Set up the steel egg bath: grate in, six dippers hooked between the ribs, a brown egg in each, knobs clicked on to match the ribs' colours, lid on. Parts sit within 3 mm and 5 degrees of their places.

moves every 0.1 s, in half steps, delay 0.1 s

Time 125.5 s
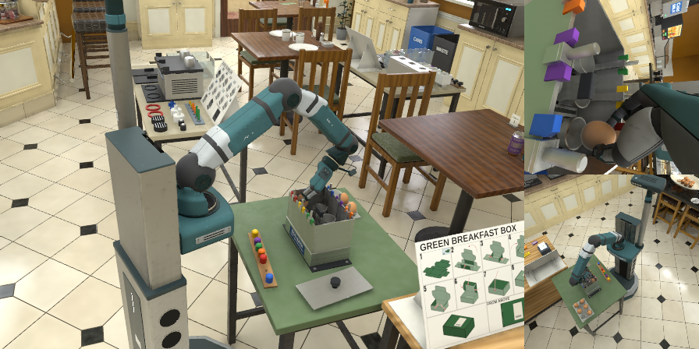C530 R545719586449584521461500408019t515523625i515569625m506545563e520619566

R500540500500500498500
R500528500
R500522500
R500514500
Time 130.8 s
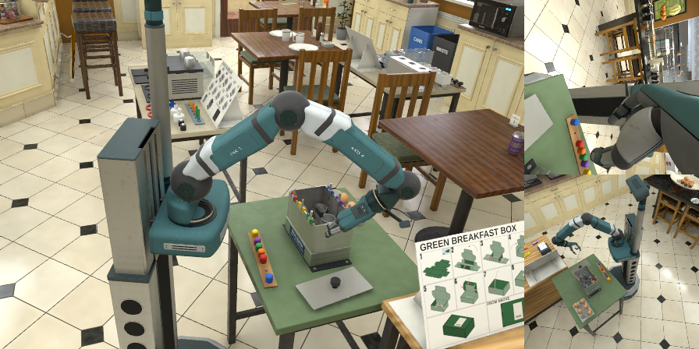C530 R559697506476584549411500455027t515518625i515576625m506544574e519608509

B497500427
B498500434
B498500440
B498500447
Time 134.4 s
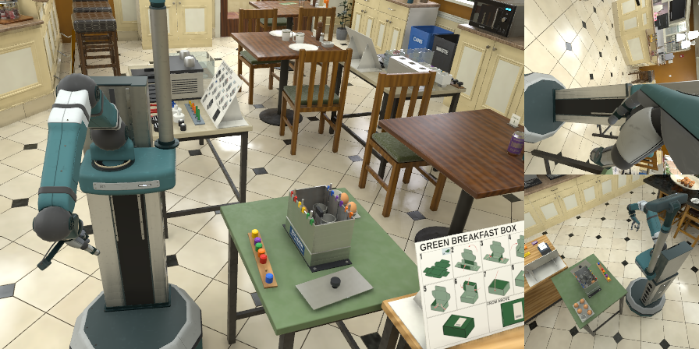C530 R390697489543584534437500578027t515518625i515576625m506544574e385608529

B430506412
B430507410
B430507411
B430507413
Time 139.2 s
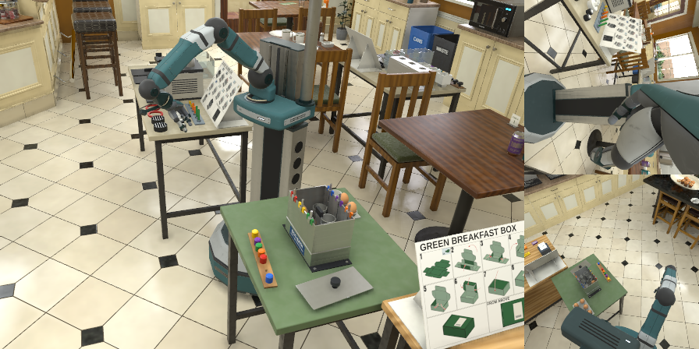C530 R432697676553584489520500598027t515518625i515576625m506544574e459608706

R502498502
hold
R498500500
hold
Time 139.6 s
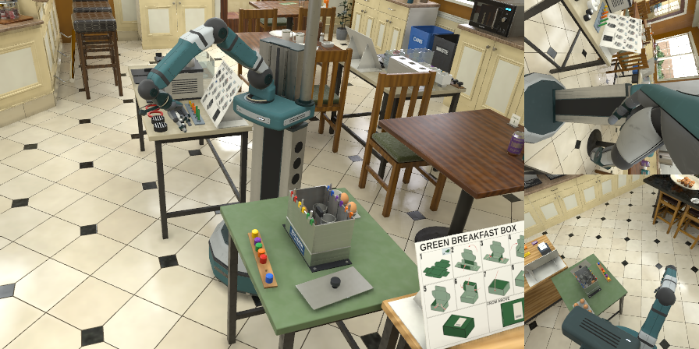C530 R432697676553584489520500598027t515518625i515576625m506544574e459608706

hold
hold
B500500501
B502500507
B506500516
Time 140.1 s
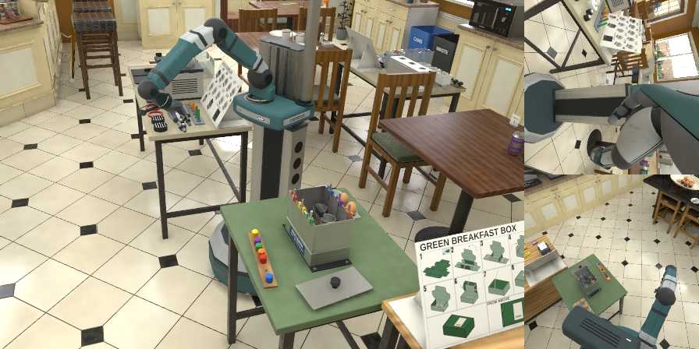C530 R432697676553584489520500598027t515518625i515576625m506544574e459608706

B511500528
B515501541
R502500498 B518501552
B521501560
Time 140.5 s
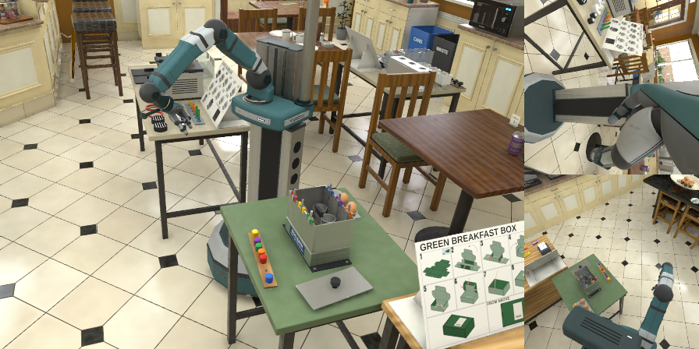C530 R434697668554584492514500599027t515518625i515576625m506544574e460608700

R502500498 B524502568
B527502577
B529503582
B530503586
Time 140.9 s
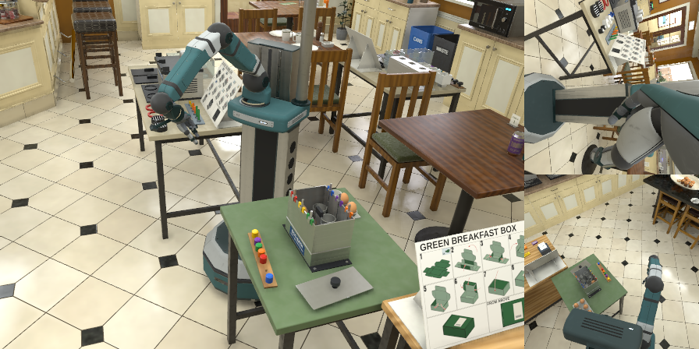C530 R446697648554584502496500600027t515518625i515576625m506544574e465608683

B531503588
R502500500 B532503588
B532504588
B531504586
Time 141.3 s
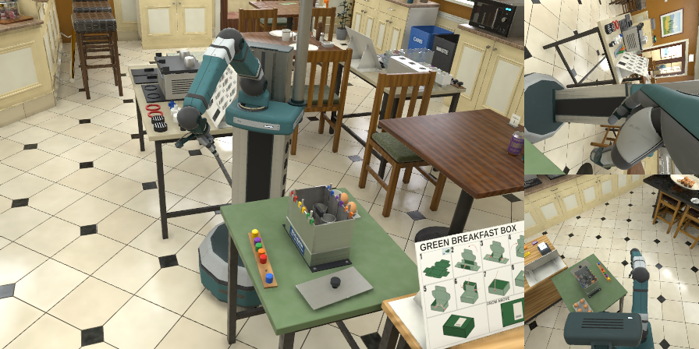C530 R467697624552584515472500596027t515518625i515576625m506544574e477608663

B530503581
B528503574
B526503569
B524503561
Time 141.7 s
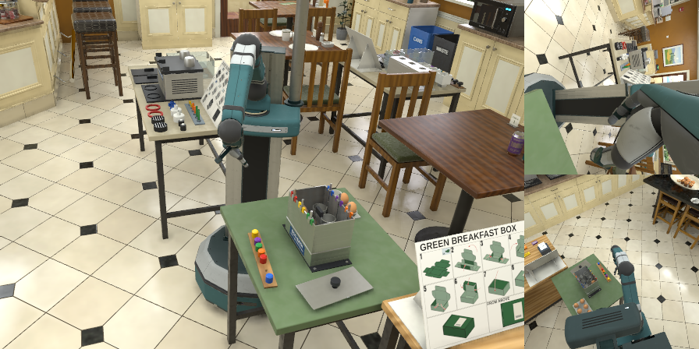C530 R492697607547584527450500587027t515518625i515576625m506544574e493608647

B521502552
R498500500 B517502542
B513502533
R496498500 B509501524
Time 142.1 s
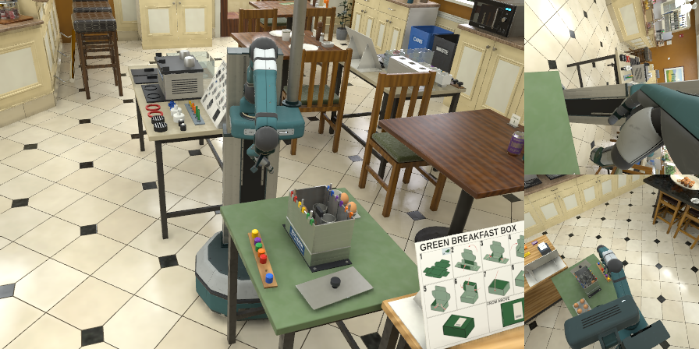C530 R512697598542584534437500578027t515518625i515576625m506544574e506608638

B505501513
R496500500
hold
hold
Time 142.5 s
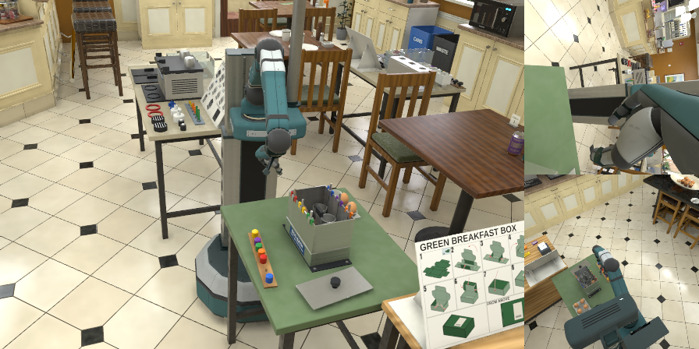C530 R517697596541584536434500575027t515518625i515576625m506544574e510608636

hold
R520500506500496500500 B500500500
R542502511498490502500
R572510518498482502500
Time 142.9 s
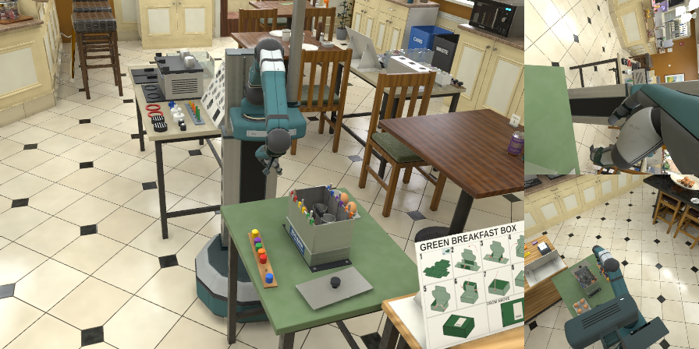C530 R518697596540584537433500574027t515518625i515576625m506544574e510608636

R593518524498476502500
R601524526496474502500
R603526526496474504500
R603526528496474502500
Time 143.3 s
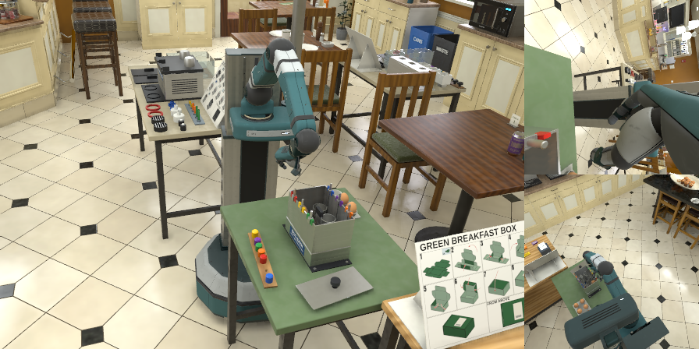C530 R536701601532585541422500563027t515518625i515576625m506544574e521608638

R603526526496474502500
R601526526496476502500
R599528526496476502500
R595538524496478500500
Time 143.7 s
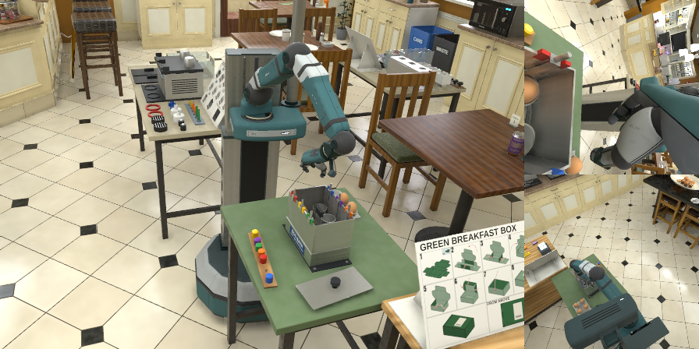C530 R558706608522587543412499547027t515518625i515576625m506544574e536612640

R589552522496480500500
R572572516496484500500
R556586513496488498500
R534596507498492498500
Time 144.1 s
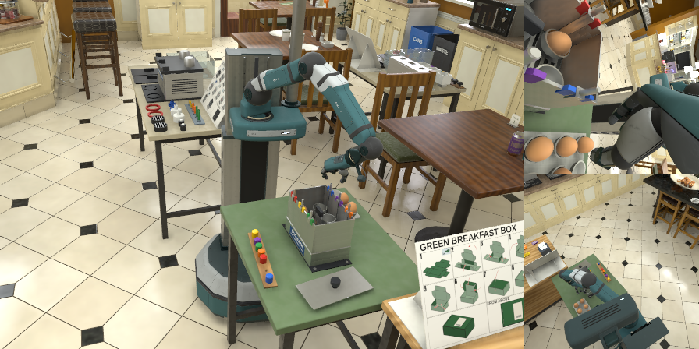C530 R577717613514589544406499533027t515518625i515576625m506544574e550622642

R516596502
R504580498
R500556498
R498530500
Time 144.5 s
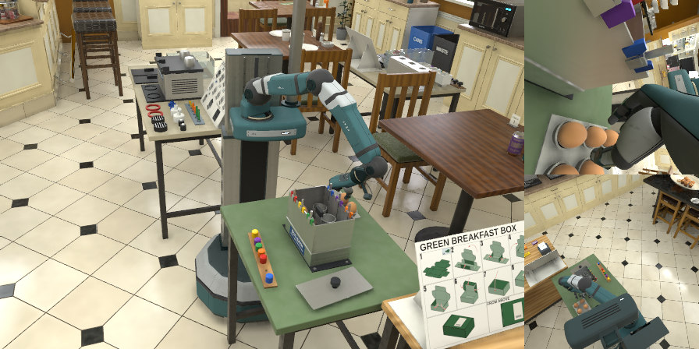C530 R582736614513589544404499529027t515518625i515576625m506544574e556634639

hold
hold
hold
R500518498
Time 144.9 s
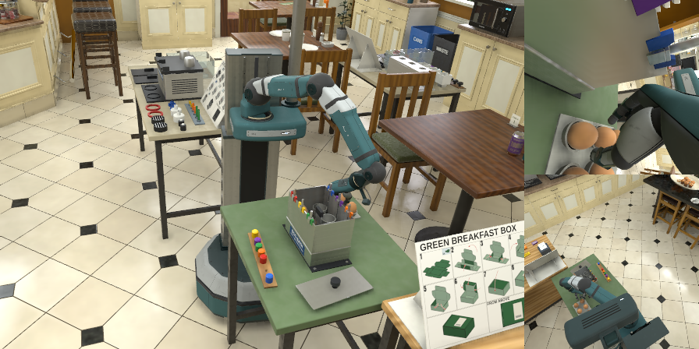C530 R582740614513589544404500529027t515518625i515576625m506544574e557637639

R498536498
R498542500
R500532500498500500500
R500518500
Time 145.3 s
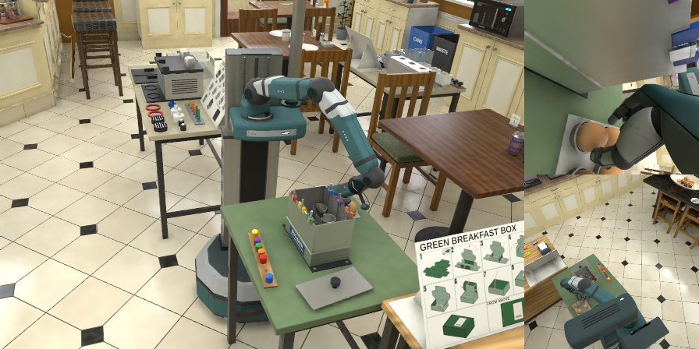C530 R582746614513589544404500530027t515518625i515576625m506544574e557641637

R500506500
R500500500500500500500
hold
Rt500506500i500495500
hold
